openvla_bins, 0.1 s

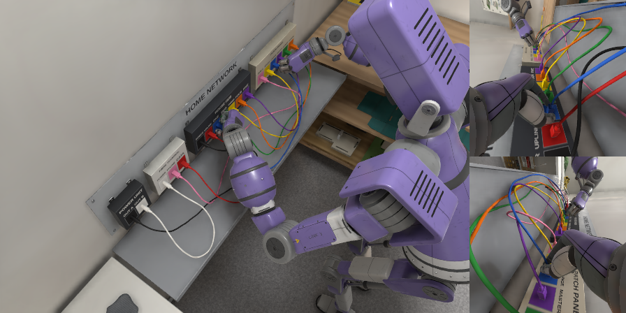R 172 -329 1389, -62 1 78, -56 69 -46, 0, tips 18 40 124, 17 52 125, 7 45 63, -10 43 56. L -45 -97 1229, -59 4 80, -50 77 -40, 8, tips 15 -30 124, 15 -64 126, 7 -43 74, -10 -40 66. Base. Camera 1077, -3 -57 -82

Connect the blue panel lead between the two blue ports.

128 128 128 128 128 128 0 128 128 128 128 128 128 128 128 128 128 128 128 128 128 128 128 128 128 20 128 128 128 128 128 128 128 128 128 128 128 128 128 128 128
